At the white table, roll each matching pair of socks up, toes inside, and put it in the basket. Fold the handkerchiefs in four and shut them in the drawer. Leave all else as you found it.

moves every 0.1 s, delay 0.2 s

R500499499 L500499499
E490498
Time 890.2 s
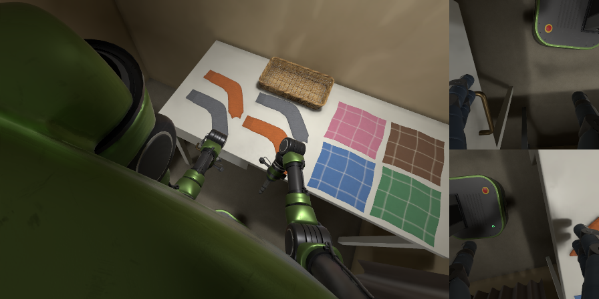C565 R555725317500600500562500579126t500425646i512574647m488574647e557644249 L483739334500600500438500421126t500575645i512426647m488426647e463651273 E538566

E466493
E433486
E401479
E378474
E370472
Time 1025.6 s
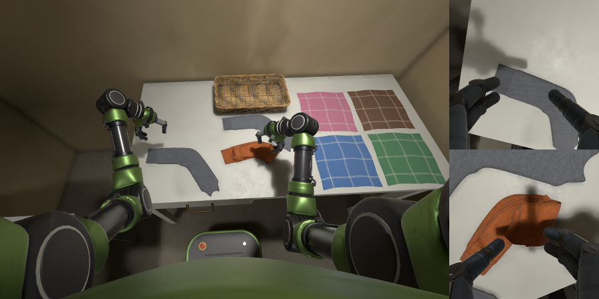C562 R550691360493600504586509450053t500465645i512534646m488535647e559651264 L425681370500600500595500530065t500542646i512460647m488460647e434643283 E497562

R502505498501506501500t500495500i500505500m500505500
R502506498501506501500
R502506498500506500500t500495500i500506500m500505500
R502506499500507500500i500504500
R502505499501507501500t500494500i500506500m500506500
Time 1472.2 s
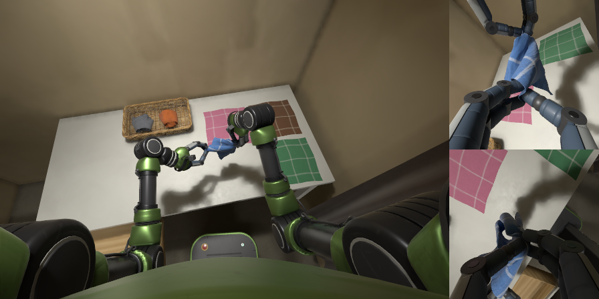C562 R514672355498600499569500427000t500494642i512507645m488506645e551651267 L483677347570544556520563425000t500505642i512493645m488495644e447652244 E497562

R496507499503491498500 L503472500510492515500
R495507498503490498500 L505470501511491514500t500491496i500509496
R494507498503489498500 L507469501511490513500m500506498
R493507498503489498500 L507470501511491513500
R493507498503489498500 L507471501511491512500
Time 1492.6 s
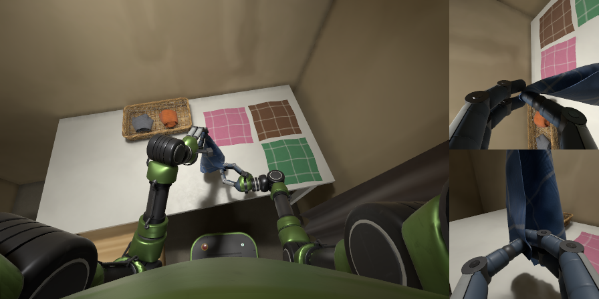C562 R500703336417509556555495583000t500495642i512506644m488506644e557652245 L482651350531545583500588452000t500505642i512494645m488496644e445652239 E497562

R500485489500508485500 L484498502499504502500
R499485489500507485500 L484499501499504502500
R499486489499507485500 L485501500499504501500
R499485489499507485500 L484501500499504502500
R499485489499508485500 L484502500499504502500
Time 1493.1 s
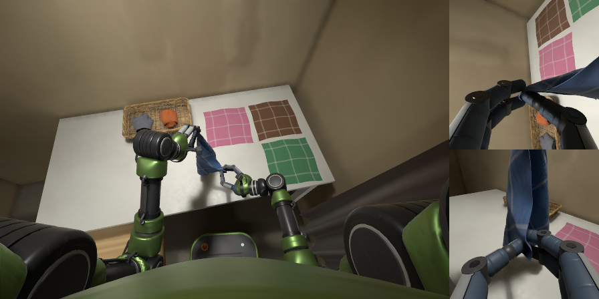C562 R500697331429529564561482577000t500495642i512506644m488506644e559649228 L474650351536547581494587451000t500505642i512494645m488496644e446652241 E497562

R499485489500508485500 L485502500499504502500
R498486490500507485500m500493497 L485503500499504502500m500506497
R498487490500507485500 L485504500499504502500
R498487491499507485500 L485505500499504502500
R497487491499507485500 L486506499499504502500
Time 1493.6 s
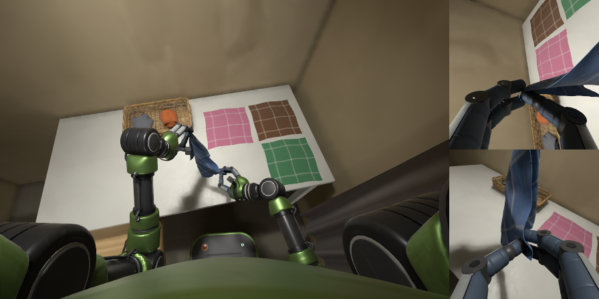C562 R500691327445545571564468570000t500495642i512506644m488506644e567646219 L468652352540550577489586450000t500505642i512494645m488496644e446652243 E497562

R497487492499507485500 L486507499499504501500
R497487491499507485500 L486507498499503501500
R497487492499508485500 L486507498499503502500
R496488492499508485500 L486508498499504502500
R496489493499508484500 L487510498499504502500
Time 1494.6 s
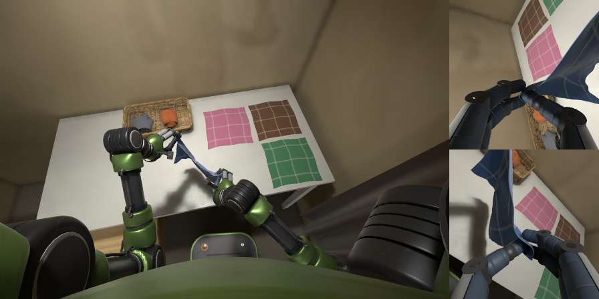C562 R497681320489563577555440558000t500496642i512506645m488506644e578648233 L455659351546554570478584450000t500505642i512494645m488496644e447652244 E497562

R494490494499508484500 L489513496499504502500
R493491494499507484500 L489514495499504502500
R493491495499507485500 L490514495499504502500
R493492495499507485500 L490514495499504502500
R493492495499507485500 L491514495499504502500
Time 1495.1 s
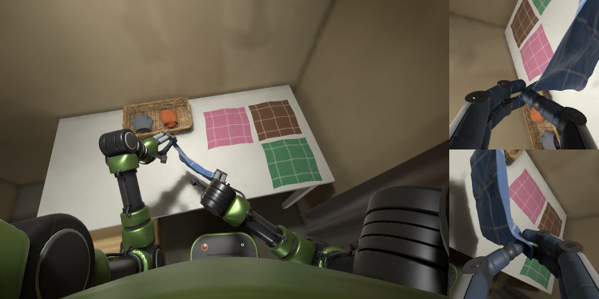C562 R495677318513564576546428553000t500496642i512506645m488506645e569651244 L450665350549556566473582450000t500505642i512494645m488496644e447652244 E497562

R494493496500506487500 L492512496
R495494496500505489500m500492497 L494510496500503501500
R498496497500504493500 L496506497
R499497497499502496500 L498503497
Ri500492496 L500501498
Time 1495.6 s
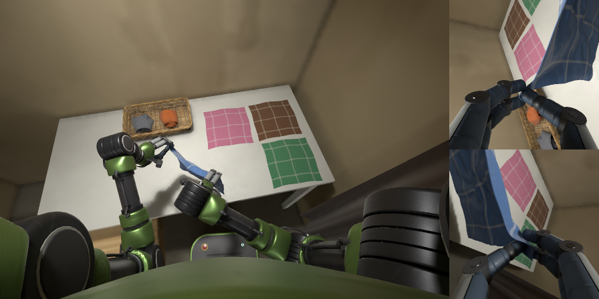C562 R493673316534559573535420549000t500496642i512506645m488506645e556652251 L446672348552558563468581451000t500505642i512494645m488496644e447652244 E497562

R501499499
hold
hold
hold
hold
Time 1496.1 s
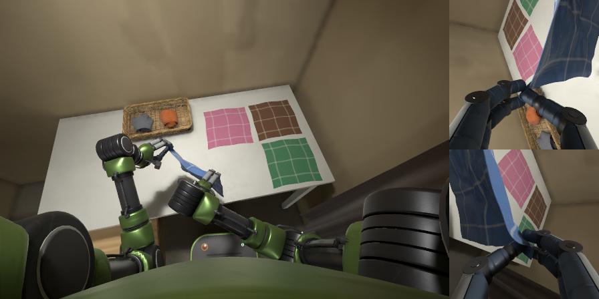C562 R493673316537559572533419549000t500496642i512506645m488506645e553652253 L445673348552558562467581451000t500505642i512494645m488496644e447652243 E497562

L501499499
L502499499
R502500498
hold
hold
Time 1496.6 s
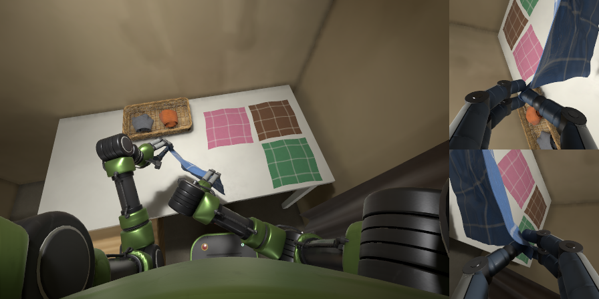C562 R493673316537559572533419549000t500496642i512506645m488506645e553652253 L445673348552558562467581451000t500505642i512494645m488496644e447652243 E497562

hold
hold
R500500499 L501500499
R501502500 L501502499499500501500
R501507500499501501500 L501506499498500501500
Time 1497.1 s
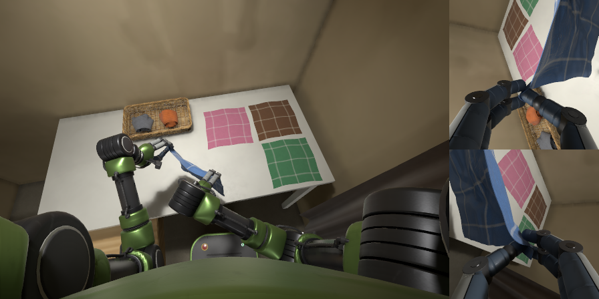C562 R493673316537559572533419549000t500496642i512506645m488506645e554652252 L445673348552558562467581451000t500505642i512494645m488496644e447652243 E497562

R502512500497501502500 L501511500497500502500
R502518500496500503500 L502517500496500503500
R502522501495500504500 L502522501495500504500
R503525501494500504500 L503525501494500504500t500491496
R503525502494500505500 L503526502493500504500
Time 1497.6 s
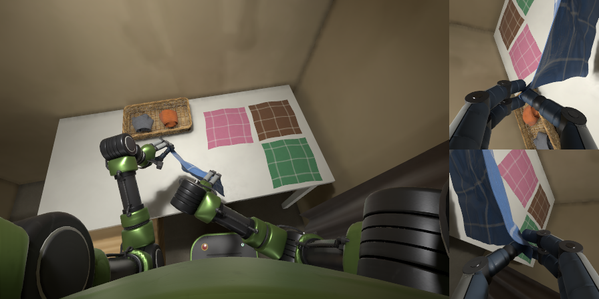C562 R493677316537562570535421551000t500496642i512506645m488506645e554652252 L446677348551562560466579449000t500505642i512494645m488496644e447652244 E497562

R505524505494499504500 L505524505494500504500
R507522509495499504500 L507521509495500504500i500510496
R511518513495500503500 L510517514496500504500
R513514517496500503500 L513513518496500503500t500491496
R515512520497500503500 L514511520496500502500
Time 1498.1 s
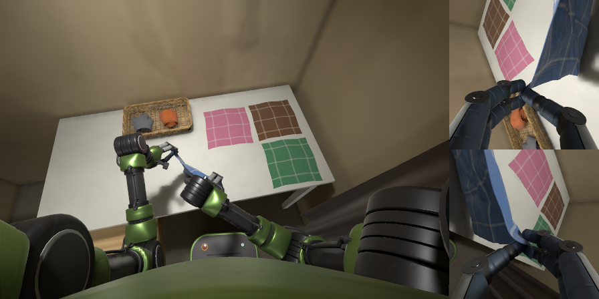C562 R495688318532570564539429558000t500496642i512506645m488506645e557652251 L447688350547570554461571442000t500505642i512493645m488496644e446652247 E497562

R515511521497500503500 L515510521497500502500
R516511521497500502500 L515511521497500502500
R516510520497500502500 L515511521497500502500m500507497
R516511520497500502500 L515511521497500502500
R515511520497500502500 L515511520497500503500
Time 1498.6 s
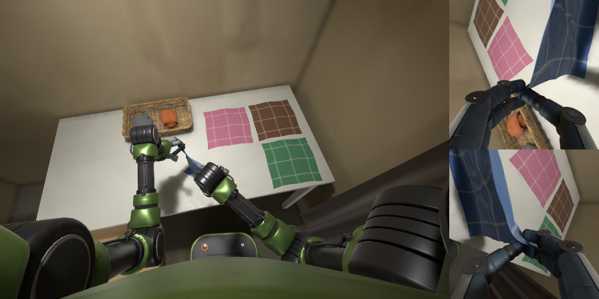C562 R501695327529575559542434562000t500496642i512506645m488506645e558652250 L453694359544575550458566438000t500505643i512493646m488496644e445652257 E497562

R514513520497500503500 L514513520496500503500t500490495
R514514519496500503500 L514514519496500503500
R514516519495500503500 L514515519496500503500
R514516519495500503500 L514516518496500503500
R514516518496500503500 L513516518495500503500
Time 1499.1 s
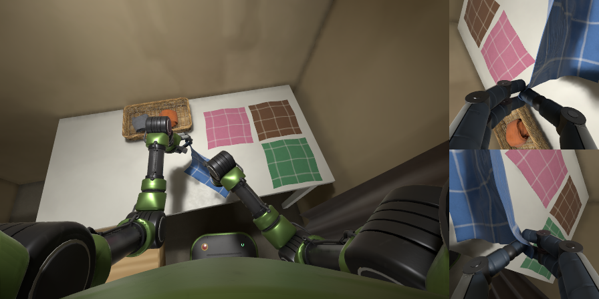C562 R507701337527579555544439566000t500496642i512506645m488506645e556652252 L459700369541579545456561434000t500505643i512493646m488496644e446649269 E497562

R514517518496500503500 L513516518495500503500
R513517518496500503500 L513516518495500504500
R513517518495500504500 L513516518495500504500
R513516518495500504500 L512516519496500504500
R514516518495500503500 L513516519496500503500
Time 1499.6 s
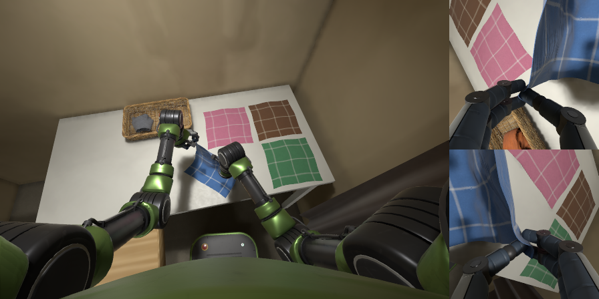C562 R513708345523584549547446570000t500496642i512506645m488506645e554652256 L465708377537584539453553430000t500505643i512493646m488496644e448645281 E497562

R513516518496499503500 L513516518496500503500
R513516517496500503500 L512515517495500503500
R511513514496500503500 L510513514496500503500
R509510511497500502500 L508510511497500502500
R506506506 L505506506
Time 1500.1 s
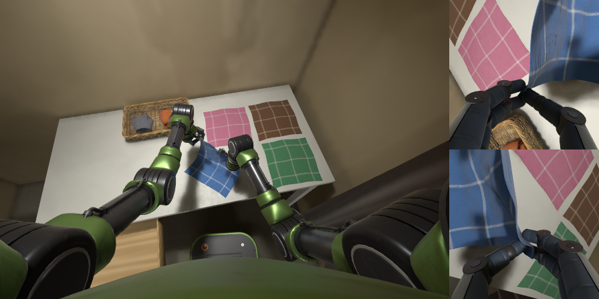C562 R519716353518589543550454574000t500496642i512506645m488506645e551651263 L471716386533589533450546426000t500505643i512493646m488496644e452636297 E497562

R503503503 L503502503499500501500
R500501500500500500500
R500500499
hold
hold
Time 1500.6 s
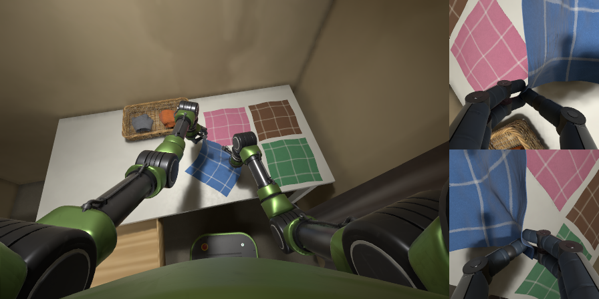C562 R521720357516590540550457575000t500496642i512506645m488506645e551651267 L473720389530590530449542425000t500505643i512493646m488496644e454629305 E497562

hold
L500499498
R499500498 L499499497
R498501495499500501500 L498501494499499500500
R498502492498499501500 L496502491498499501500
R497504490497499502500 L494504487497499502500
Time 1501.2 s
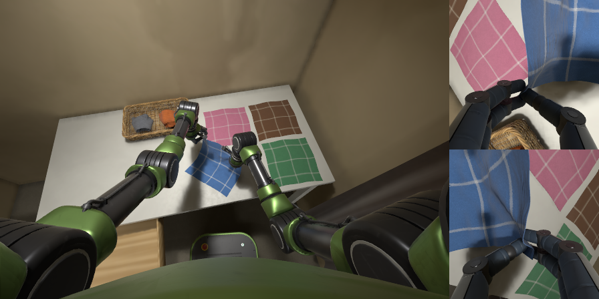C562 R521720357516590540550458575000t500496642i512506645m488506645e551651267 L473720389530590530449542425000t500505643i512493646m488496644e454629305 E497562

R496505488496498502500 L493505484496499503500
R495506486496498503500 L492506482496498503500
R494507485496498503500 L491506481496498503500
R493508484496499503500 L490507481496499502500
R492509483496499502500t500508496m500492496 L490509481496499502500
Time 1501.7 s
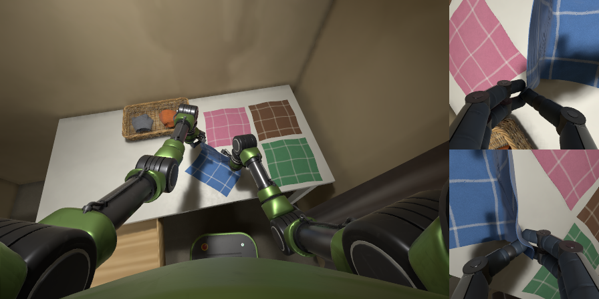C562 R519722352512593535550463579000t500496642i512506645m488506645e551651266 L470722383527593526450536422000t500505642i512493646m488496644e454632303 E497562

R491509483496500502500 L491509482497499502500
R491510483497500502500 L491510482497500502500
R491510484497500503500 L491509483497500502500
R492510484497500503500 L490509483497500502500
R492510484496500502500 L491510483497500503500
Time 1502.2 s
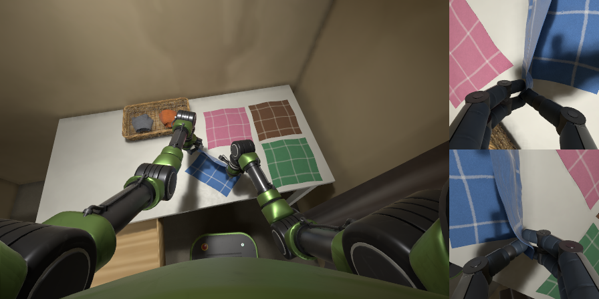C562 R516727345509595530550470581000t500496642i512506645m488505645e551651264 L466726375524595521449530419000t500505642i512493646m488496644e453635298 E497562

R492511484496500502500 L491511483496500503500
R491512485497500502500 L492512484496500502500
R492513485497500503500 L491513484496500502500
R492513485496500503500 L492513485496500502500
R493513486496500503500 L492513485496500503500
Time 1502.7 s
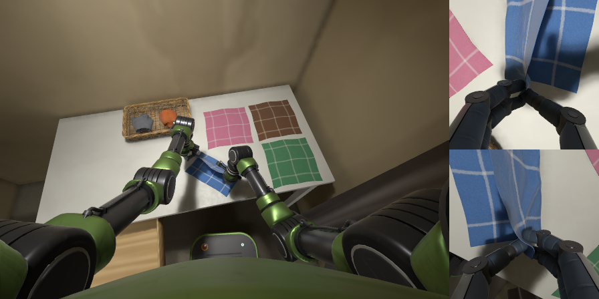C562 R512732338506597525551476582000t500496642i512506645m488505645e552651262 L461732368520597516449524418000t500505642i512493646m488496644e452637296 E497562

R493514487496500502500 L492513486497500503500
R493515487497500502500 L492514486497500502500
R493515488497500502500 L493515487497500502500
R494515489497500502500 L494515488497500502500
R495513491498500502500 L495513490
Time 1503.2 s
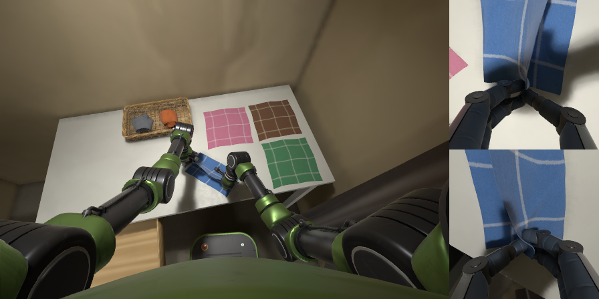C562 R508739332502598519552482583000t500496642i512506645m488505645e551651262 L458738362517598510448517416000t500505642i512493646m488496644e451637296 E497562

R497511493 L496510492498500501500
R498507495499500501500 L497506495
R498503497
hold
hold
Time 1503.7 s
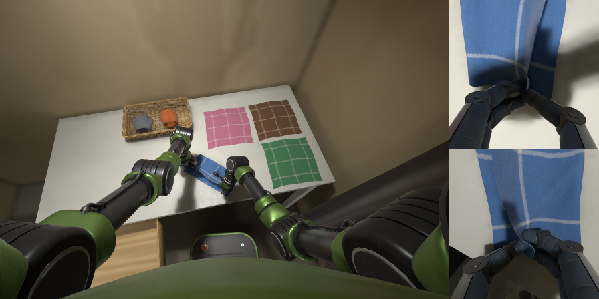C562 R506744329500599516553486584000t500496642i512506645m488505645e551651263 L455744359515599507447514416000t500505642i512493646m488496644e451634301 E497562

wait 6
L500499498
R500500498 L499499497
R499501496 L498500495
R498502494 L497501494
R496503493 L496502492
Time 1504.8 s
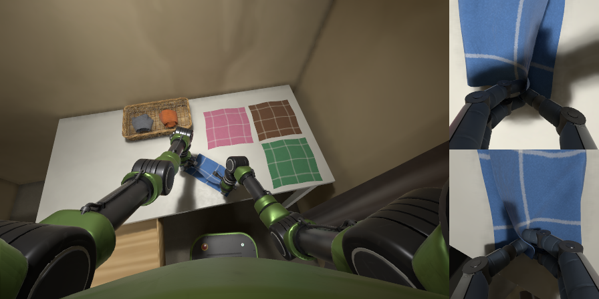C562 R506744328500599516553486584000t500496642i512506645m488505645e550651263 L455744358515599507447514416000t500505642i512493646m488496644e451633301 E497562

R495503492 L495503491
R495503492 L496503491
R496503492 L496503492
L498501495
R499501497
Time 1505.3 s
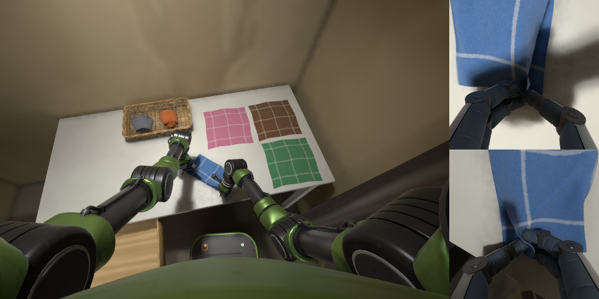C562 R504746326500599516553486584000t500496642i512506645m488505645e551651262 L453746355515599507448514416000t500505642i512493646m488496644e450636297 E497562

L500499498
L500499498
hold
hold
hold
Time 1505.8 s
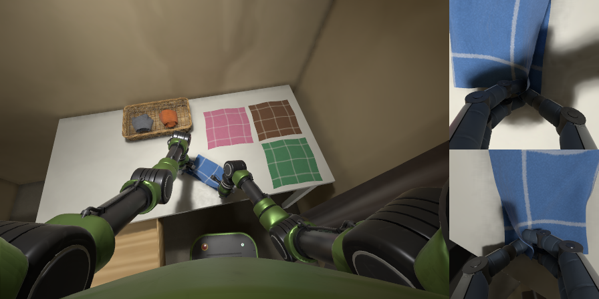C562 R504746325500599516553486584000t500496642i512506645m488505645e550651262 L453746355515599507447514416000t500505642i512493646m488496644e450637296 E497562

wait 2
R500500498 L500499498
R499499497m500492497 L499499497t500491496
R499499496t500504499i500495498m500496498 L498499496t500495498i500507497m500503499
R498499496t500495502i500503500m500503500 L498499496t500503501i500499500m500496501
R498500496t500488503i500509501m500509501 L498499496t500511503i500492501m500489502
R498500496t500488504i500508502m500508502 L498499496t500510503i500493501m500491502
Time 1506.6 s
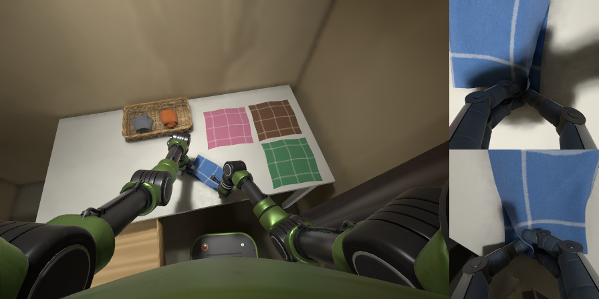C562 R503746324500599516553486584000t500496642i512506645m488506645e551652261 L452746354515599507448514416000t500505643i512493646m488496645e449638294 E497562

R498499495t500487503i500510502m500511502 L498499495t500513502i500489501m500488501
R497499494t500492502i500505501m500506501 L497498494t500505500i500495500m500495500
R496499492t500489501i500506500m500506500 L496497492t500509500i500494500m500494500
R495498490t500490501 L495496491t500507500i500496500m500496500
R495494489 L494494489t500504500
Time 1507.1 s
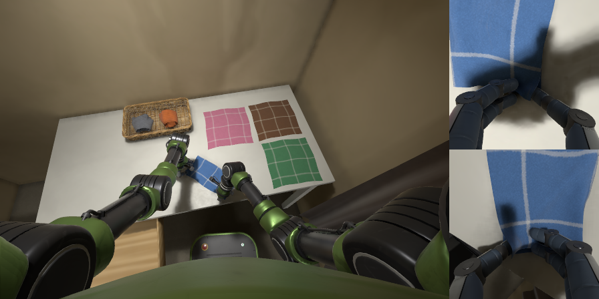C562 R502746322500599516553486584016t500484645i512517647m488517647e551652261 L451746352515599507447514416017t500517645i512483647m488483646e449640292 E497562

R494490489t500492500i500504500m500504500 L494490489500500501500t500503500i500495500m500495500
R495484490499500501500t500497500i500504500 L495484489499500501500
R496479493498502501500t500500499m500503500 L497478491498501502500
R499477499497505501500t500503500 L499477493498504502500i500499500m500499500
R501478504497508501500t500500499i500503500m500503500 L501478495498508503500t500503500i500497500m500497500
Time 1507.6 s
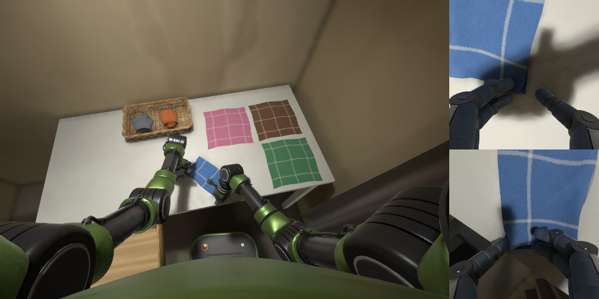C562 R500742318499599516553487584032t500473646i512522647m488522647e553652257 L449741348514599506447513416029t500524645i512477647m488477646e448644283 E497562

R505482510496513501500t500499500m500503500 L504483495499512504500
R507485514496517501500 L506486496499516505500i500498500m500498500
R508487517496519500500 L508489495500518505500
R508488518496520500500t500497500i500503500m500503500 L508490495500519505500t500503500i500497500m500497500
R509489519496521500500 L508491494500519505500
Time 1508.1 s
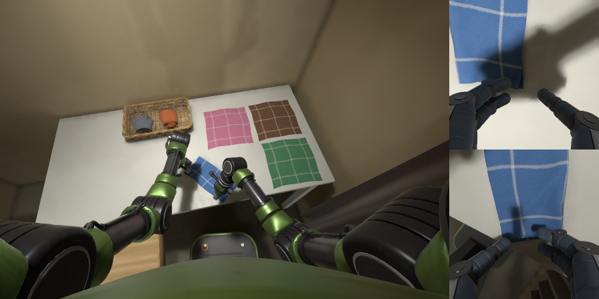C562 R501733322500600510567492574035t500473645i512525647m488525647e553652256 L450733346509600502434507426035t500527645i512474647m488474647e449647277 E497562

R509489519496521500500t500498500 L508491495500519505500t500502500i500498500m500498500
R508490520497521500500 L509491495500519505500
R506491521497521500500t500497500i500503500m500503500 L510491495500520504500t500503500i500497500m500497500
R504493522498521500500 L511493493500520503500
R502494523499521501500 L512494493500521501500t500502500
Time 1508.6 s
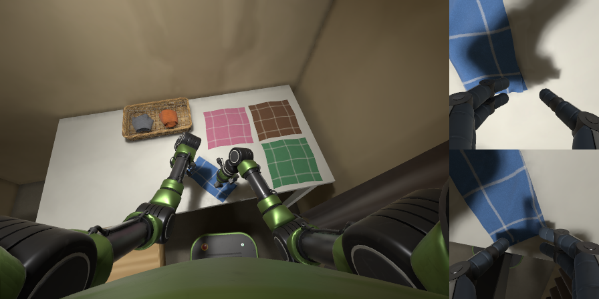C562 R505729331502600503587496549040t500471645i512528647m488528647e553652260 L453729344502600500414502449040t500529645i512472647m488472647e452648272 E497562

R501495523500521501500t500499500 L512494493500521500500
R500495524500521501500t500497500i500503500m500503500 L513495492500521500500t500503500i500497500m500497500
R499495525500521501500m500503500 L513494492500521500500
R499495525500521501500 L514495492500521500500
R498495524500521501500 L515495494501521500500
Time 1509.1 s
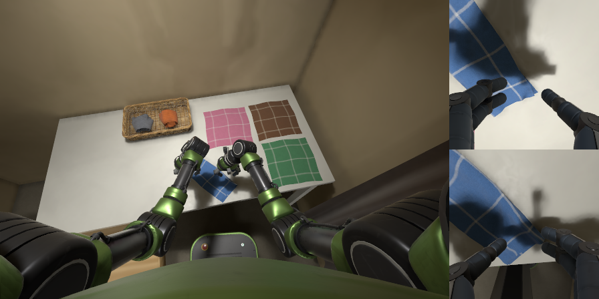C562 R505726342502600500598498517047t500467645i512532647m488532647e551651265 L459727341500600500402500479047t500533645i512468647m488468647e452650265 E497562

R496496523500521501500t500497500i500504500m500504500 L515496494501521500500t500503500i500496500m500496500
R491497519499521501500t500497500 L517496495502521500500t500503500
R487497517499520501500m500503500 L519496495502521499500m500497500
R484497514498520501500 L520497497503521499500
R482498513498519501500 L520497497503521499500
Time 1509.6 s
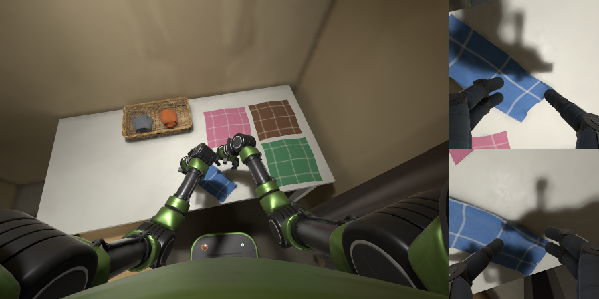C562 R503725352500600498599500484055t500463645i512536647m488536647e550650270 L466725339500600501401500512055t500537645i512464647m488464647e452651258 E497562

R481498513497519502500 L521498498503521499500
R482499512497518502500t500496500i500504500m500504500 L520498498503520499500t500504500i500496500m500496500
R485498510498516501500 L517498498503517499500
R488498507499513501500 L514498498502514499500
R492498505499509500500 L509498499502509499500
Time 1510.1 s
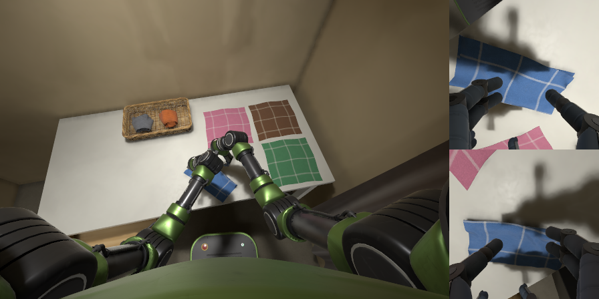C562 R495724358497600494590500456059t500461645i512538647m488538647e546648276 L475724338502600505410500543059t500539645i512462647m488462647e451652253 E497562

L506499499501505499500
hold
R500500499
hold
hold
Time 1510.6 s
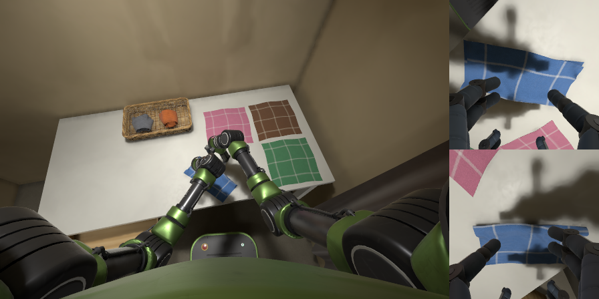C562 R492724360496600493585500447063t500459645i512540647m488540647e544647278 L478723338504600507415500553063t500541645i512460647m488460647e450652251 E497562

hold
hold
hold
L499500499
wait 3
R500500499 L501500499
R500501498500501500500 L500502499500501500500
R499505496500502500500 L500506499500502500500
R498510493500503500500 L499510498500503499500
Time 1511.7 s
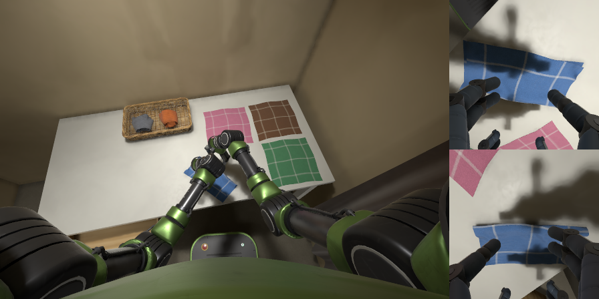C562 R492724360496600493585500447063t500459645i512540647m488540647e544647278 L478724338504600507415500553063t500541645i512460647m488460647e450652251 E497562

R497516490500504499500 L499515498500504499500
R497520488500505499500 L499520498499505499500
R497522486500505499500 L499523498499505499500
R497523486499505499500 L499524498500505499500
R497522488499505499500 L499523497500505499500
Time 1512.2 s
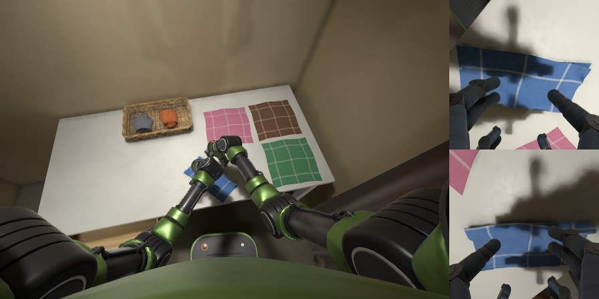C562 R491730357497600493582499442063t500459645i512540647m488540647e544648277 L478730338505600505418501558063t500541645i512460647m488460647e450652251 E497562

R497520490500505500500 L499521498500504499500
R498518492 L499517498500503499500
R499515494500502500500 L500515499500502500500
R500513497 L500513499
R500511499 L500511499
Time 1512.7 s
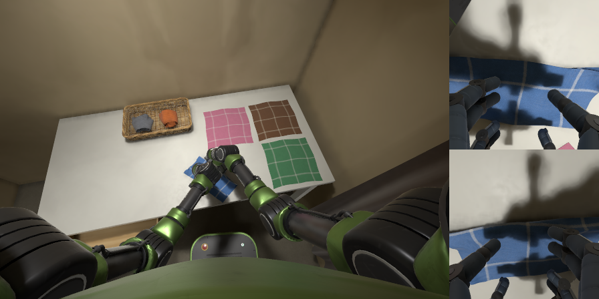C562 R490740352497600492578497437063t500459645i512540647m488540647e543648276 L477740337507600504422503563063t500541645i512460647m488460647e450652252 E497562

R500511499 L500510499
R500510499 L500510499
R500508499 L500509499
R500507499 L500507499
L500504499
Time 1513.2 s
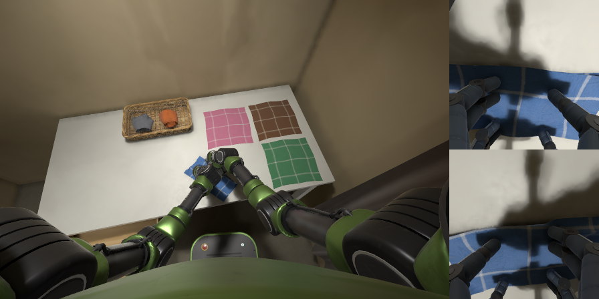C562 R490745352497600492577497437063t500459645i512540647m488540647e541647279 L477745337507600504423503563063t500541645i512460647m488460647e451652254 E497562

R501503499
R501503499 L500503499
hold
Rt500498501 Lt500500501
hold
Ri500499500
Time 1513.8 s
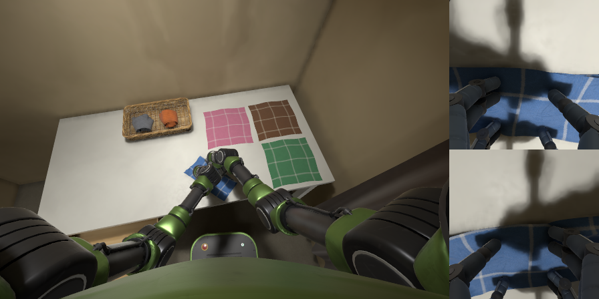C562 R490746353497600492577498437063t500460645i512541647m488540647e541646281 L477746338507600504423502563064t500541645i512460646m488460647e452652256 E497562

Rt500501501i500496500m500497500
Rt500506500m500495500 L500503499t500493499i500505500m500505500
Rt500512498i500491499m500491499 L500502499t500487498i500510499m500510499
Rt500519496i500487498m500487498 Lt500482496i500514498m500514498
Rt500518496i500486498m500487498 Lt500483497i500515498m500513498
R501502498499500499500t500513498i500487499m500489499 L500501499500500499500t500488498i500513499m500511499
Rt500505500i500492500 Lt500494500i500508500
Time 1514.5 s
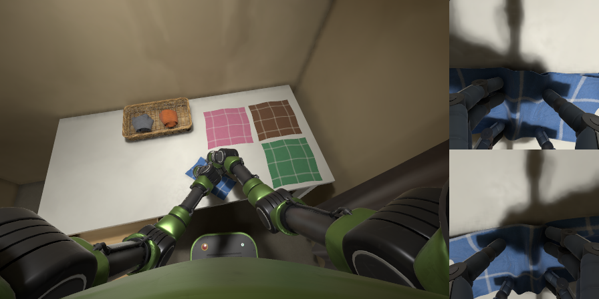C562 R490746353497600493577498437046t500470644i512534646m488532646e541646281 L477746338507600504423502563046t500530644i512466645m488468646e452652255 E497562

Rt500499501i500497501m500499500 Lt500501501i500502501m500501500
Rt500493503i500502502m500504501 L500500499500500500500t500507503i500497502m500496502
Rt500490503i500504502m500506502 Lt500510503i500494502m500493502
Rt500492503i500502502m500503502 Lt500506503i500496502m500497502
R500501498500500499500t500493503m500501501 Lt500506502
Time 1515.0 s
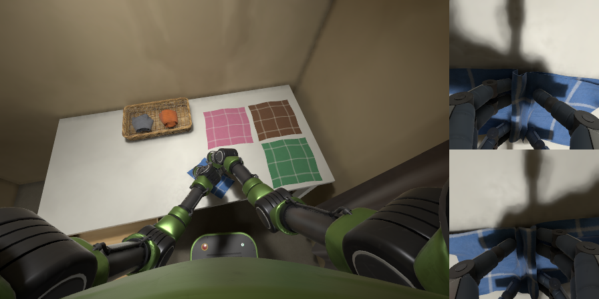C562 R490747353498600492577496437026t500480643i512524645m488523645e540646281 L477747337508600504423503563027t500521643i512477645m488477645e452652255 E497562

R500502498499500499500t500497502i500499501m500497500 L499502499499500499500t500501501i500501501m500503500
Rt500503500i500497500m500495499 Lt500496500i500504500m500505499
Rt500510497i500491498m500491498 Lt500489497i500508498m500509497
R501503498499500499500t500516494i500487496m500487496 Lt500484495i500513496m500513496
R501502498t500514495m500489497 Lt500486495i500512497m500511497
